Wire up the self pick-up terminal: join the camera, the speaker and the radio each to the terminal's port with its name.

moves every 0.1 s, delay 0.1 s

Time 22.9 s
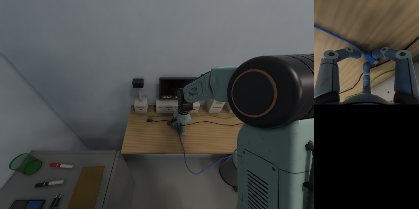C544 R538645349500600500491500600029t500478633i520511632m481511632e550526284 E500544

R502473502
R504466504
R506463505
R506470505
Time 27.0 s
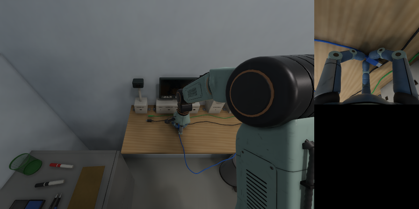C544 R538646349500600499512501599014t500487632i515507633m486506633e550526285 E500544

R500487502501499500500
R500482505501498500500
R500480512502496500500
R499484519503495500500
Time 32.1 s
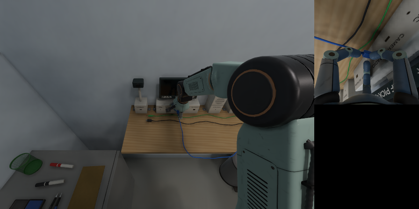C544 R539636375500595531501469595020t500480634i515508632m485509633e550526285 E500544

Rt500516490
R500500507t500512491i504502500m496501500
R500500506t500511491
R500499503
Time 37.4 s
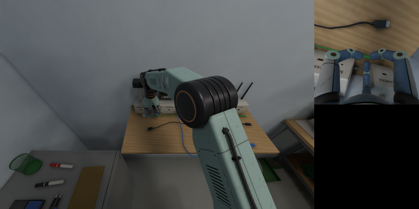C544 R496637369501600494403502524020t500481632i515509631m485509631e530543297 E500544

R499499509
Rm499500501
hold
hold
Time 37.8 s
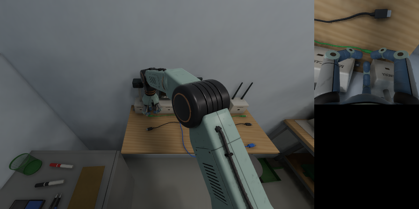C544 R496637373501600495404502526022t500481633i517509632m484509632e529547300 E500544

hold
R500505500500501499500
R500511500
R499517500500500500500
R500519500
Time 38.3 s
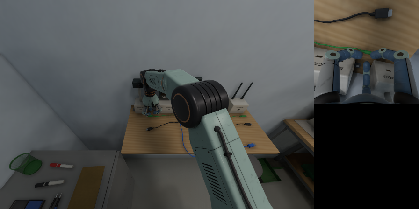C544 R496639373502600495404503527022t500481633i517509632m483509633e529548301 E500544

R501517499
R500511498
R501506493
R502502488
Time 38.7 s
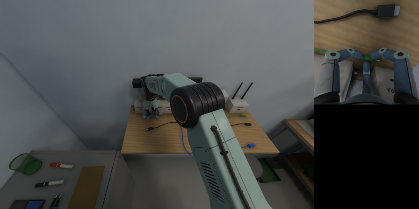C544 R496646372501600495404503527022t500481633i517509632m483509633e529550302 E500544

R503500483
R503499480
R503495483
R502489488
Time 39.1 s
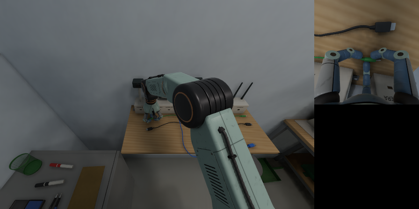C544 R497646365501600495404503527022t500481633i517509632m483509633e530544298 E500544

R500483496500497499500
R498477504500493498500
R497472509500486497500
R497471512501480496500
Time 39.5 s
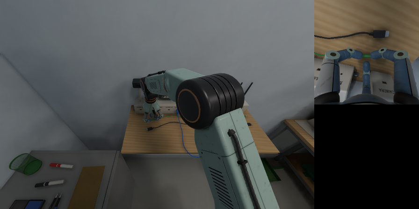C544 R497639363503600496403504522022t500481633i517509632m483509633e530540295 E500544

R496470513502477495500
R496471512502478495500
R496477509501483497500
R498485507501488498500
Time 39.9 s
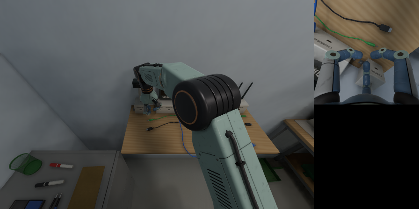C544 R496626369510599500401510490022t500481633i517509632m483509633e528540294 E500544

R500493504
hold
hold
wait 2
R501505498500499500500
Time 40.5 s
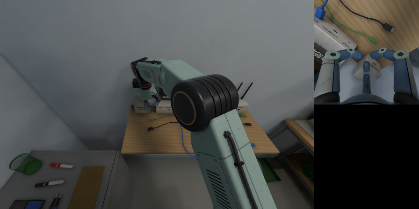C544 R495622371512599502403512480022t500481633i517509632m483509633e528541294 E500544

R502511496
R504519494500498500500
R505525492500497500500
R504529493
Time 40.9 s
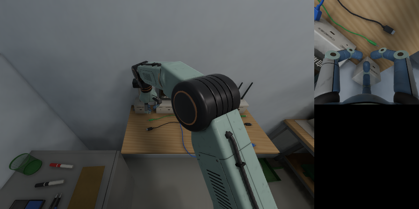C544 R496627369512599502403512478022t500481633i517509632m483509633e528540294 E500544

R503530496
R501528499
R500524500
R500519500
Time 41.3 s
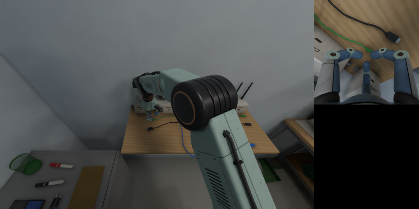C544 R498639367512599502404512476022t500481633i517509632m483509633e528542295 E500544

R500514499
R500510499
R500507500
hold
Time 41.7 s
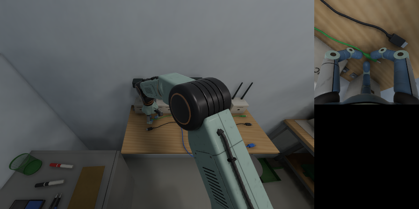C544 R498646367512599502404512476022t500481633i517509632m483509633e527544297 E500544

hold
Rt500505500i496498501m505498500
hold
Rt500505500i496498500m505497500
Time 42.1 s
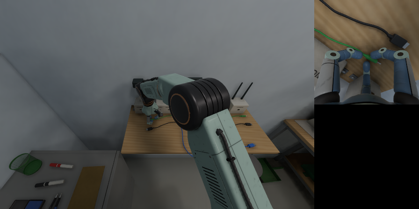C544 R498647367512599502404512476022t500481633i517509632m483509633e527544297 E500544

Rt500504500i495498500m504497500
Rt500501499i497499498m502498498
Rt500503498i495497497m505497497
Rt500503498i494497496m506497496
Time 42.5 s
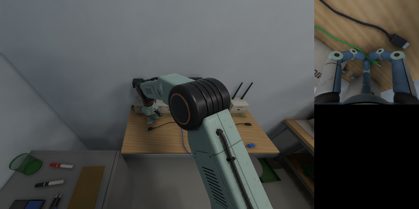C544 R498647367512599503404512476011t500487633i512507633m488506633e527544297 E500544

hold
hold
hold
R500497500
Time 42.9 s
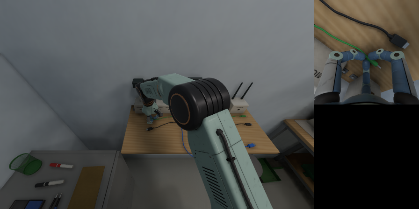C544 R498647367512599503404512476009t500488632i512506633m489505632e527544297 E500544

R500493500
R501488500500501500500
R504484499500503500500
R510480498500509501500
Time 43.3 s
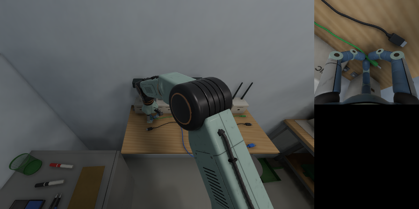C544 R498644367512599503403512477009t500488632i512506633m489505632e527543296 E500544

R516479498500515502500
R521482497500520502500
R525485496500524502500
R527490496500526502500
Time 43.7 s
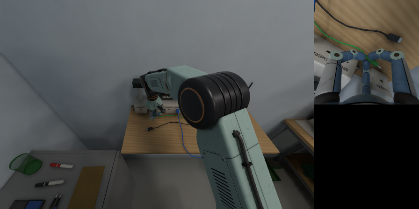C544 R504635366510600501401510498009t500488632i511506632m489505632e532538293 E500544

R528495496500527503500
R527498497501526503500
R527499496501525502500
R527500496501526502500
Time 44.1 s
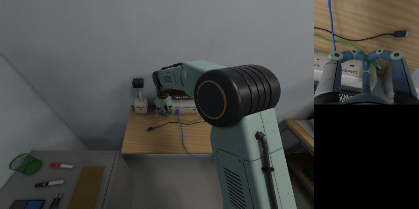C544 R515633364506600498406506532009t500488632i511506632m489505632e539533291 E500544

R527500496501526502500
R528500496501526502500
R527500496502526501500
R526500496502526501500
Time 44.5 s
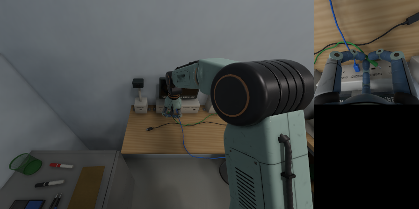C544 R527633362501600499426502567009t500488632i511506632m489505632e546529288 E500544

R526501496502526501500
R527504495503525501500
R527506496503525501500
R526510497503525500500
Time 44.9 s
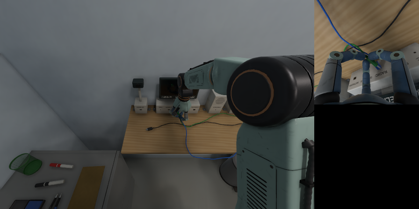C544 R538633361499600502457498590009t500488632i511506632m489505632e551526284 E500544

R523514499502523500500
R518514503502518500500
R513513507502512500500
R507510510501506500500
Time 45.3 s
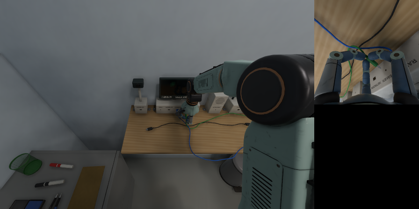C544 R550639360500600506495494600009t500488632i511506632m489505632e554526285 E500544

R502507513
R500505510
R500503507
hold
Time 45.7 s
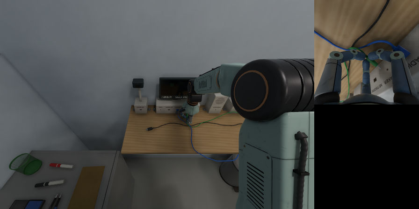C544 R552642365500600507501493600009t500488632i511506632m489505632e555529289 E500544

hold
R500500500
hold
hold
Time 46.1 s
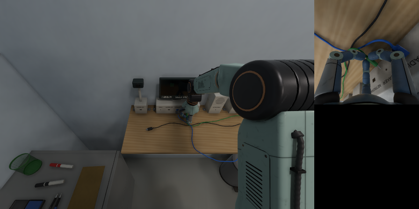C544 R552642365500600507501493600009t500488632i511506632m489505632e555530290 E500544

hold
R501499502500492500500
R502498505500485500500
R501499506500488500500
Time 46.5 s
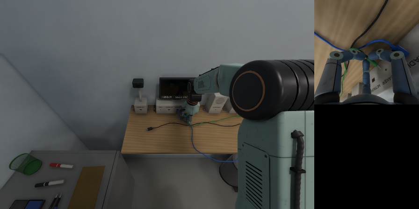C544 R552642366500600507499493600009t500488632i511506632m489505632e555530290 E500544

R500500506
R500500505
R500500504
R501501503
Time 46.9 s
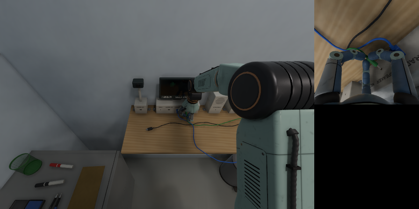C544 R552642368499600507485493599009t500488632i511506632m489505632e555531291 E500544

R501501503
R501501503
R501501502
R500501502
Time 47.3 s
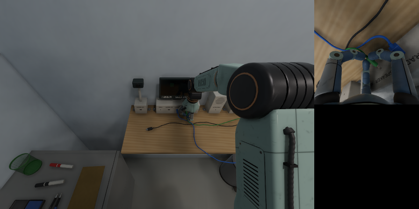C544 R553642370499600507485493599009t500488632i511506632m489505632e555532292 E500544

R500499502
R500497502
R499494502501500500500
R499492502502500500500
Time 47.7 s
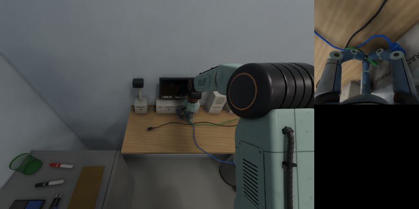C544 R553642370499600507485493599009t500488632i512506633m489504632e555532292 E500544

R500491502504500500500
R500492503504500500500
R500492504504500500500
hold
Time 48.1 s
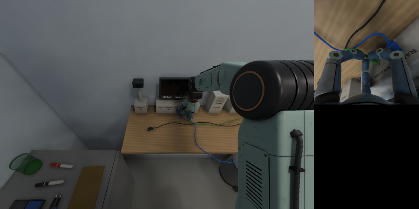C544 R553639370499599511486489598010t500486633i513505634m489504633e555530290 E500544

hold
hold
Rt500506497m501500500
hold
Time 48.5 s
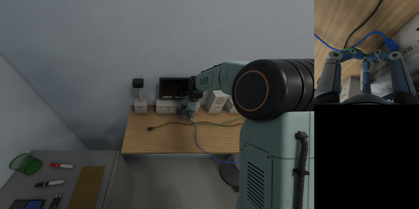C544 R553638371499599513486487598005t500485634i508504630m493503630e555529289 E500544

R499500502502502500500t500505497i499500500m500501500
R498499501505507501500t500503497i502501501m498502501
R498498501507509502500t500500498i505503502m494504502
R499498503509505502500t500499499i506503502m494504503
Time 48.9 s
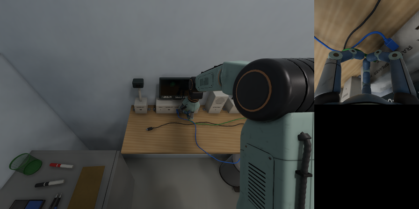C544 R553638371499599515488485598005t500485634i508504630m493504630e555528288 E500544

R500498506508501501500m495503502
R500496507504500500500t500501499
R500496508t500504497
R500497509501500500500t500506496
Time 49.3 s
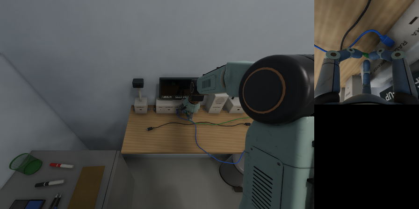C544 R552637372499597525495475597018t500480635i513507632m487508633e555526285 E500544

R500499508t500508495
R500499508502500500500t500510494
R500499508t500512494
R500499508502500500500t500514493
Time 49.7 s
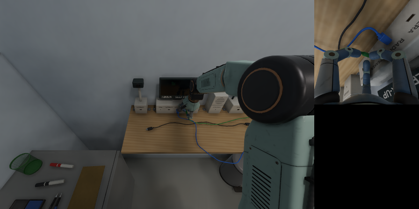C544 R552636374499597526495474597020t500477636i513507633m487507633e555527286 E500544

R499500508503500500500t500516492
Rt500518490
R500500508t500519489
Rt500520488
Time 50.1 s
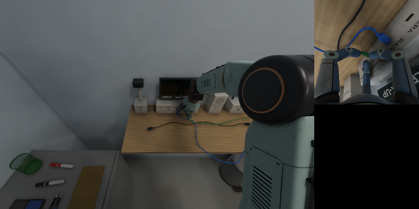C544 R552636374499596528495472596020t500476636i514507633m487507632e555526286 E500544

Rt500521487
Rt500522487
Rt500522486
hold
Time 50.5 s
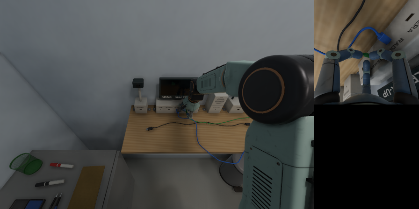C544 R552636374499596528495472596016t500482633i514507633m487507632e555526286 E500544

R500500509t500518488
R500500510502500500500t500518487
hold
Rt500519487
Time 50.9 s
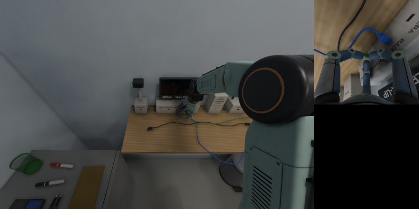C544 R552636374499596528495472596016t500483633i514507633m487508632e555526286 E500544

R500499510502500500500
hold
hold
hold
